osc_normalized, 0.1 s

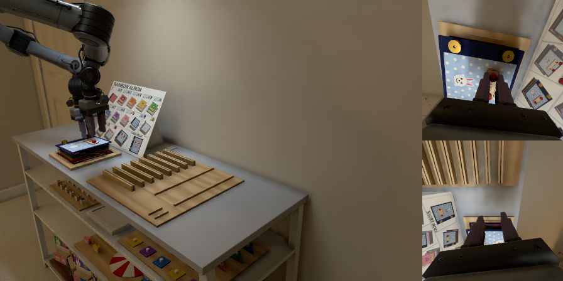R 389 -186 162, 0 0 -100, -98 -17 0, 36. L 437 15 86, 0 -5 -100, 100 -2 0, 17. Base. Camera -172 -1352 555, 67 66 -34, 70 -71 -1

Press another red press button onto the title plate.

[0.000, 0.000, 0.000, 0.000, 0.000, 0.000, 0.24, -0.001, -0.008, -0.004, 0.000, 0.000, 0.000, 0.74, 0.000, 0.000, 0.000]
